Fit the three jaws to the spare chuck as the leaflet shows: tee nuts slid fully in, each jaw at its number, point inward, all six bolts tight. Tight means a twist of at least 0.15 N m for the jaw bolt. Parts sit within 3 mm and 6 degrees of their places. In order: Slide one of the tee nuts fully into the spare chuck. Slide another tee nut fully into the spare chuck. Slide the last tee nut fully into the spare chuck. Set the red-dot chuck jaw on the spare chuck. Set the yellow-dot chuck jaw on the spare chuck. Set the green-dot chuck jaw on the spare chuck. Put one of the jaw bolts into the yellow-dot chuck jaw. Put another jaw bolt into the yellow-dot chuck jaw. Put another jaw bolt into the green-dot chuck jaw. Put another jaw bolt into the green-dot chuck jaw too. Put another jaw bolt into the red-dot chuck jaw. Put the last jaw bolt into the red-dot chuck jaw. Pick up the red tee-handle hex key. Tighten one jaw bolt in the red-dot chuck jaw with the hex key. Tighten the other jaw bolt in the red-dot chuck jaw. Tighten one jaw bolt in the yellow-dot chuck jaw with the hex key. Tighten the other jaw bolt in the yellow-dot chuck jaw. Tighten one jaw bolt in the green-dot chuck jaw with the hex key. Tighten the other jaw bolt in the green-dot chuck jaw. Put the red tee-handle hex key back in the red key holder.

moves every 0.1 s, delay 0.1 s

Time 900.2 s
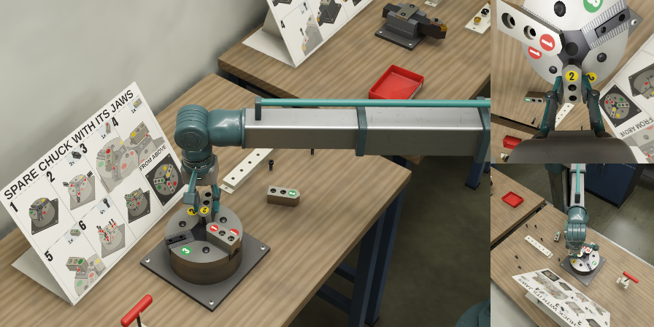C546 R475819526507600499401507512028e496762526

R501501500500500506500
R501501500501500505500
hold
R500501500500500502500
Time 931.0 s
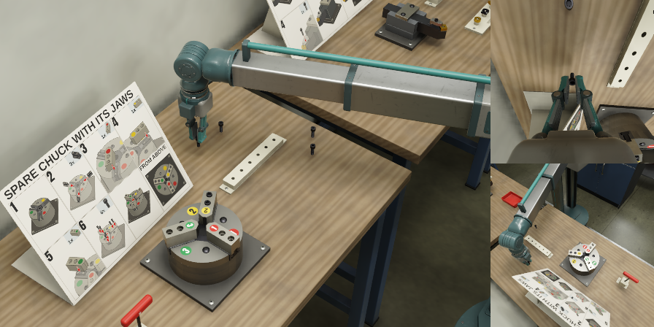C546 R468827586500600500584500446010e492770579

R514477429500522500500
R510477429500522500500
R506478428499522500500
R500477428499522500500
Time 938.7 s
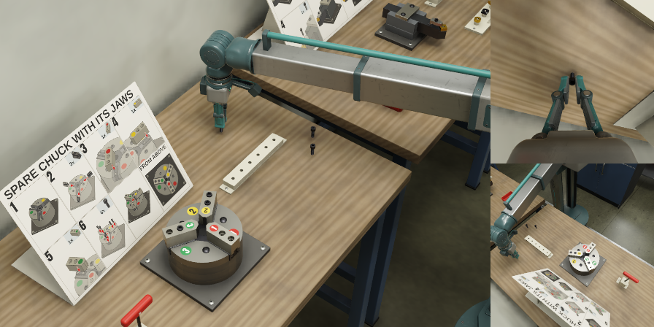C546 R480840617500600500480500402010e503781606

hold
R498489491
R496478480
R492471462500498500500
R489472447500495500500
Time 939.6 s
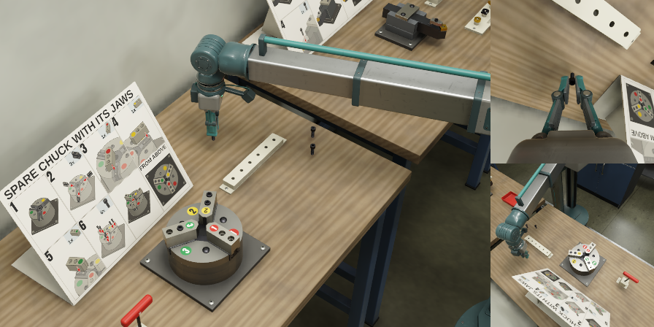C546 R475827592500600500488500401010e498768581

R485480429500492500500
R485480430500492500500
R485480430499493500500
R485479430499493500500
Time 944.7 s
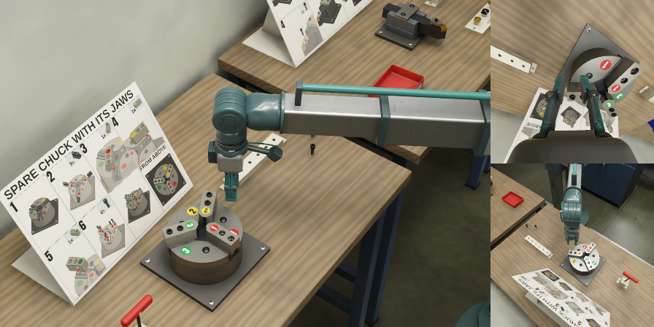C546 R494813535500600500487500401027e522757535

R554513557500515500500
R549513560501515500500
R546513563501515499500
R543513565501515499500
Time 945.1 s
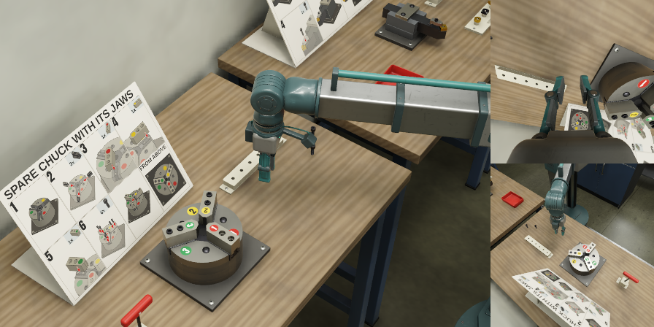C546 R511817552500600499472499404027e536760548

R542513566500515500500
R542514566500515500500
R541514565500515500500
R538516560501515500500
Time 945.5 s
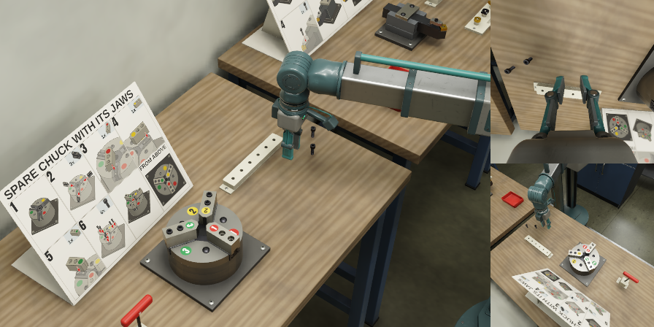C546 R527822577500600499453499412027e552765572

R533519553501513500500
R524522538501510499500
R515523524
R507517512
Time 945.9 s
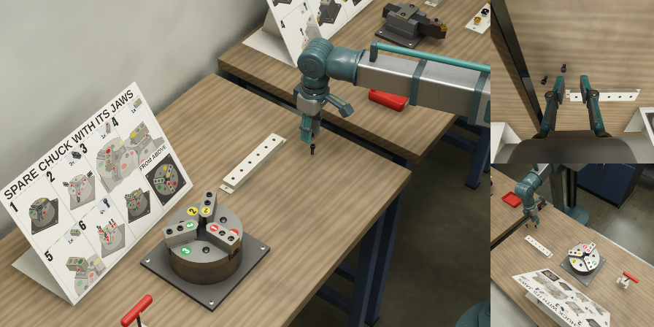C546 R538829594500600500441500419027e560771584

R503509504500501500500
hold
hold
hold
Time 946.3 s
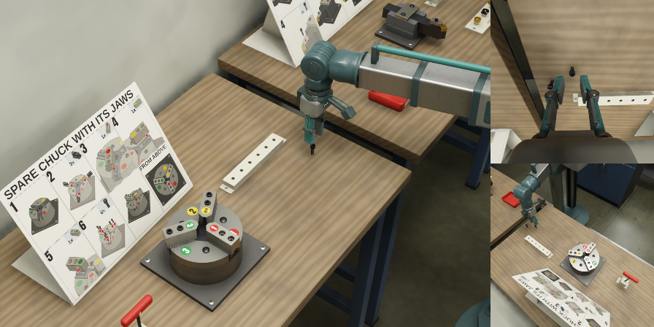C546 R539832595500600500440500420027e561773585

R500509500500505500500
R500518500500510500500
R500523500500510500500
R500521500500508500500
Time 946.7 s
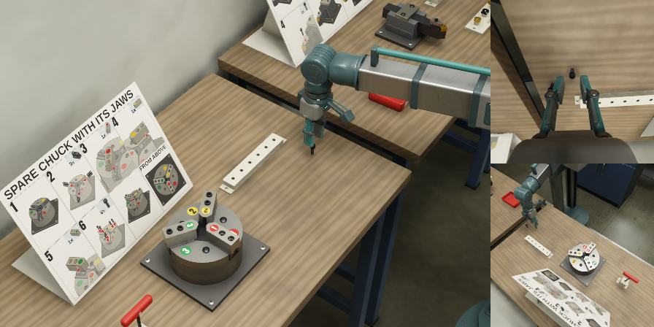C546 R539836595500600500433500425027e561777585

R500513500
hold
hold
R500501500
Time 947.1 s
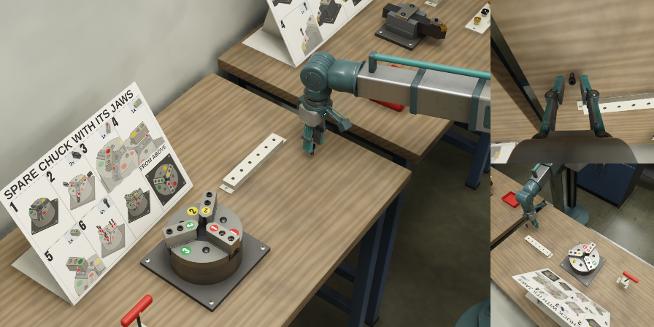C546 R539840595500600500431500428027e561780585

R500501500500500500472
hold
hold
hold
hold
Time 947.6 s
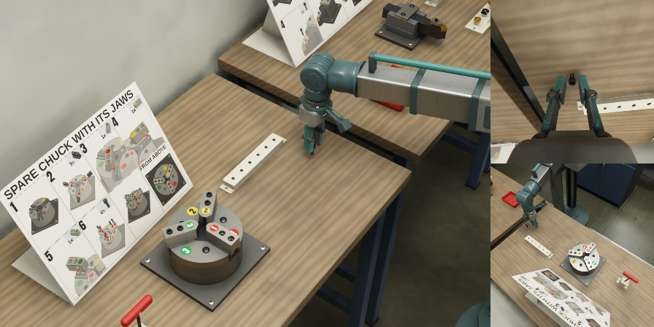C546 R539840595500600500431500428017e561780585

hold
hold
hold
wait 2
R495488492
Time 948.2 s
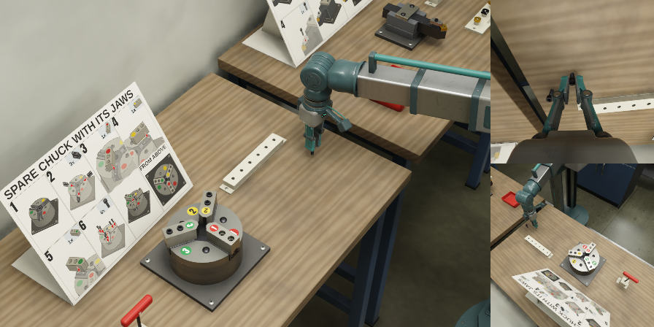C546 R539840595500600500431500428010e561780585

R489477482
R479470465500501500500
R471470451
R465473442500502500500
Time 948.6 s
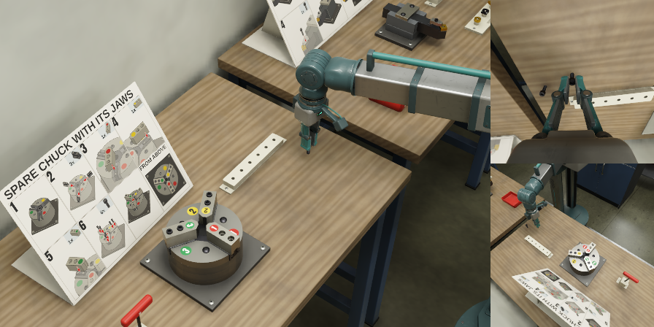C546 R533832586500600500430500428010e556773576

R463476438
R462477436500502500500
R462478436500502500500
R462477436499502500500
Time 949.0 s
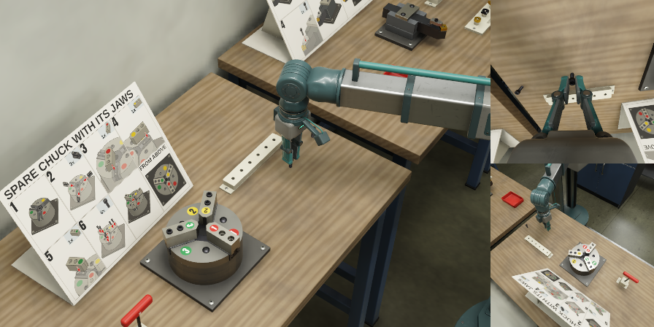C546 R520823565500600501429501430010e544766558

R462478436499502500500
R462477436
R462477436500502500500
R461478436
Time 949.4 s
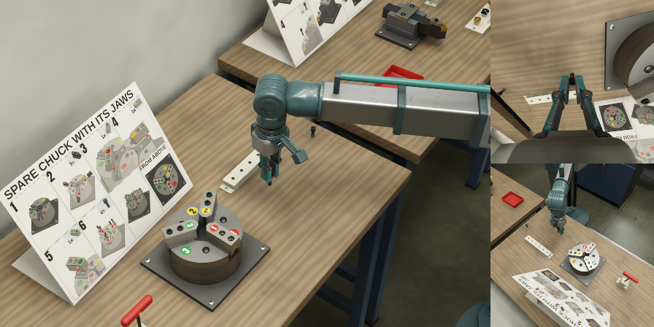C546 R507816543500600500427501432010e532759540

R461478436499502500500
R462478436499502500500
R463479437
R466481442500502501500
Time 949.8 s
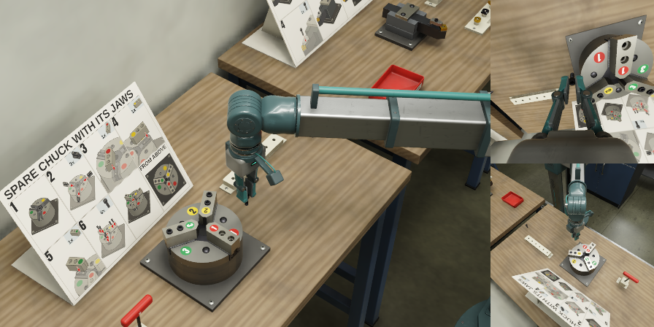C546 R495809524501600500426501433010e522754526

R470486449
R477496462
R484504475499501500500
R492506486
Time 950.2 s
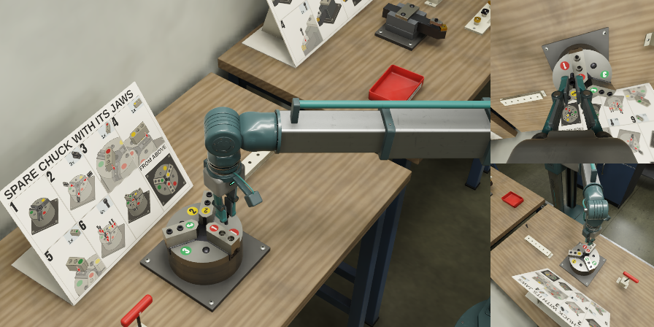C546 R485805507500600500425500434010e510750509

hold
hold
R500500500
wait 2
R500501501
R500503501
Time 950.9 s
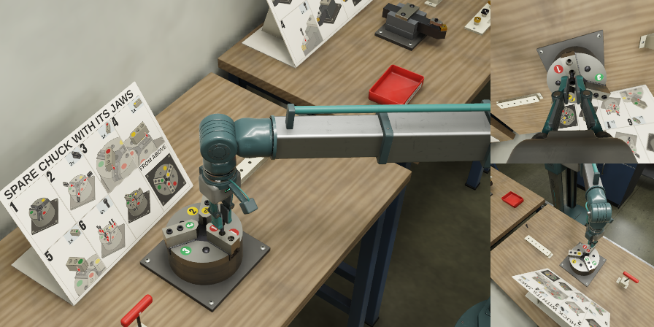C546 R484806505500600500424500435010e509751507

R500505500
R500506500
R500507500
R500507500
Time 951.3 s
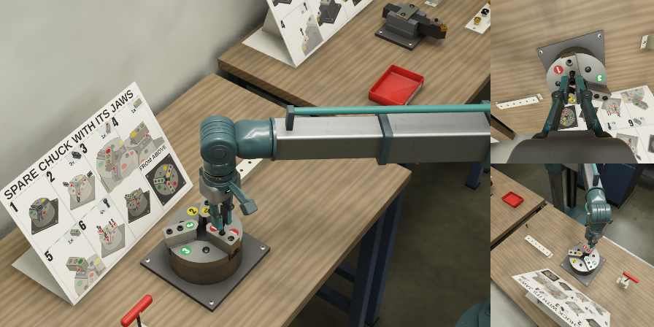C546 R484808505500600500424500435010e509753508

R500507500
R500507500
R500507500
R500507500
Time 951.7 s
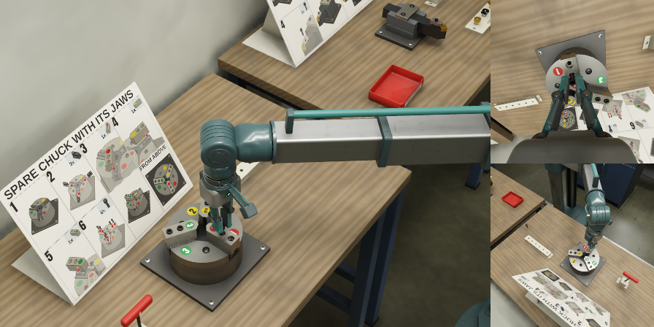C546 R484810505500600500424500435010e509755508

R500507501
R500508501
R500508501
R500507500
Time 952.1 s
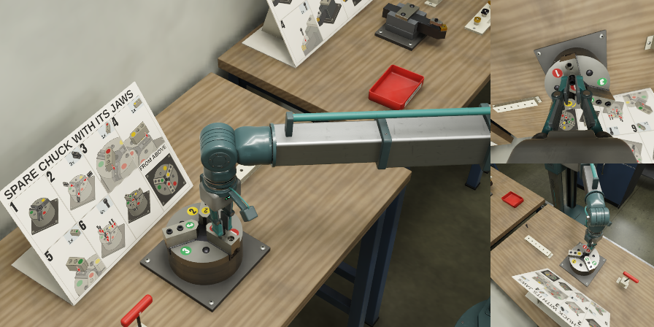C546 R484813506500600500424500435010e509757508

R500505500500500500510
R500503500
hold
hold
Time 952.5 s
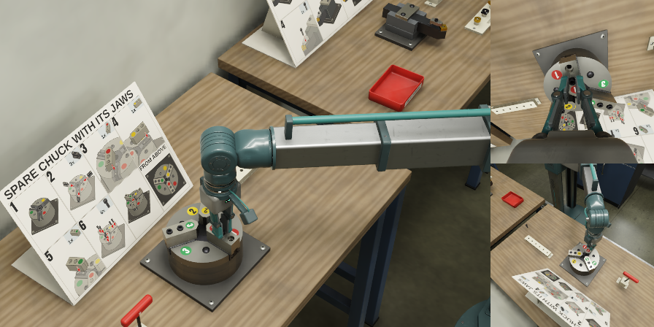C546 R484815506500600500424500435014e509758508

hold
hold
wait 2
R504486507500500500507
R509475517
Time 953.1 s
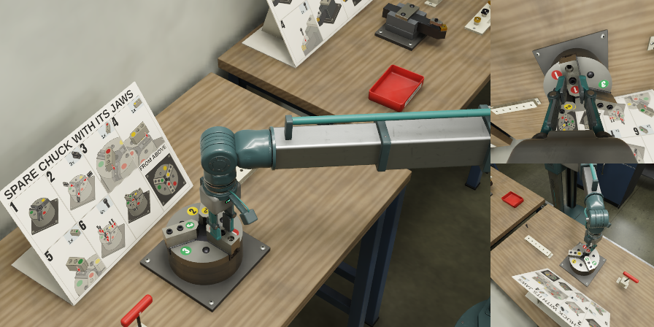C546 R485814506500600500424500435020e509758508

R519476536
R527488552
R533501562500501500500
R535508566
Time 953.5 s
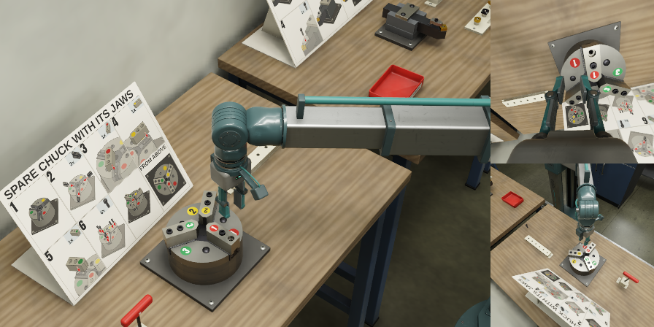C546 R492808521500600500424500435027e517753521

R535512567
R535513568501501500500
R535513568
R535513568
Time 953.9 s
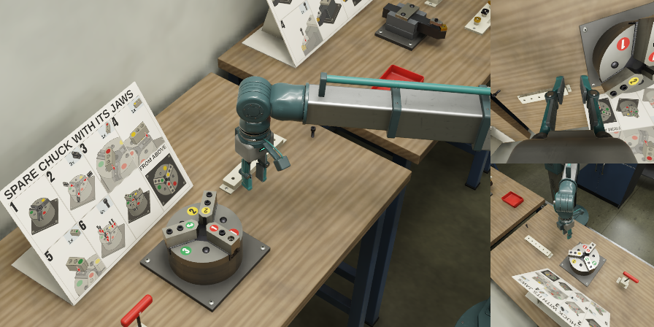C546 R504812544500600500423500436027e529756541

R536513567500501500500
R535513567
R535513567
R535513567501501499500
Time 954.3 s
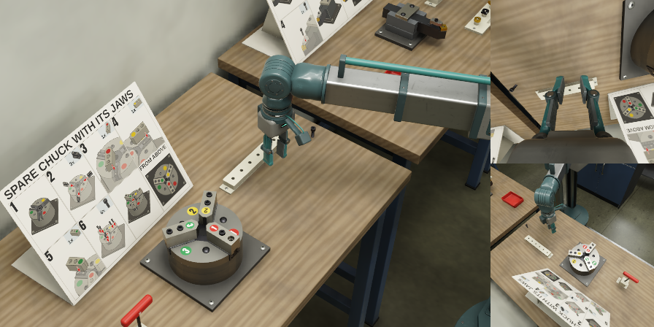C546 R516817567500600499423499436027e541760561

R535513568
R536513568501502500500
R536513567
R535514566
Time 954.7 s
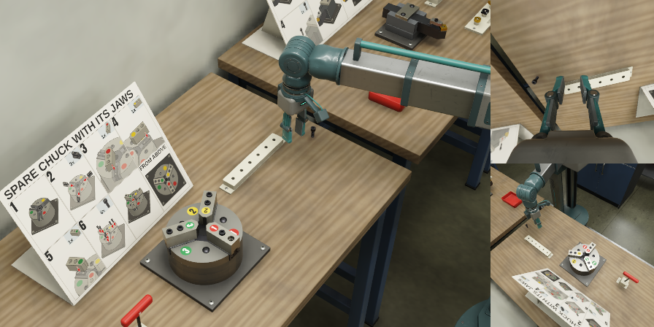C546 R528821590500600500422500438027e552764580

R532516561
R528519554500501499500
R520522538
R512522524
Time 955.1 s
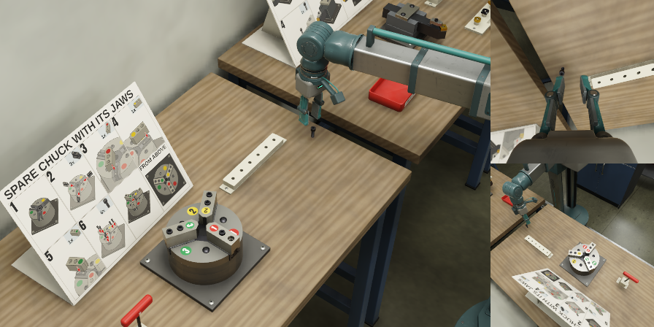C546 R538828609500600499421499438027e560769597

R506516511501500500500
R502509504
hold
hold
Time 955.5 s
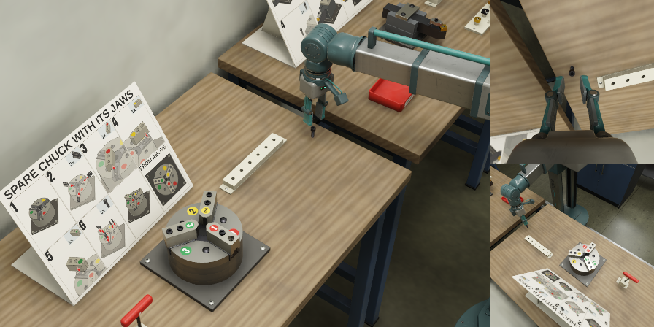C546 R540832611500600500421500438027e561773599

hold
R500509500500496500500
R501518500500492500500
R500523500500491500500
R500521500500493500500
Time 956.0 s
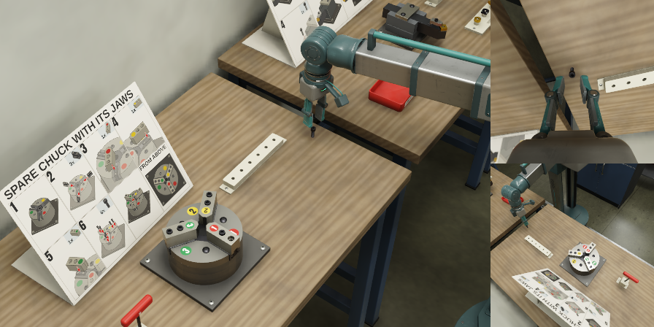C546 R540835611500600500425500434027e561777599

R500514500
hold
hold
hold
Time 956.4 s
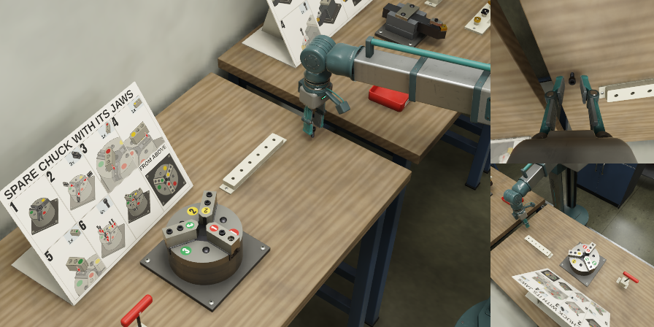C546 R540840611500600500428500431027e561780599

R500500500500500500472
hold
hold
hold
hold
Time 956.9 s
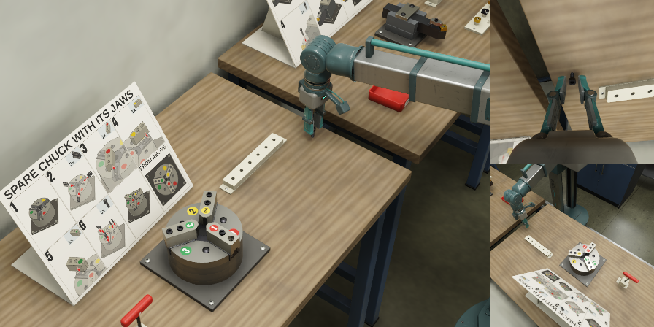C546 R540840611500600500428500431016e561780599

hold
hold
hold
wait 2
R496488491
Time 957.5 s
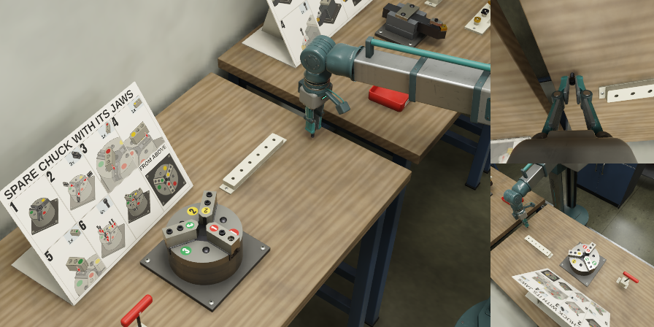C546 R540840611500600500428500431010e561780599

R491477479
R482471461
R476472447500501500500
R471476437
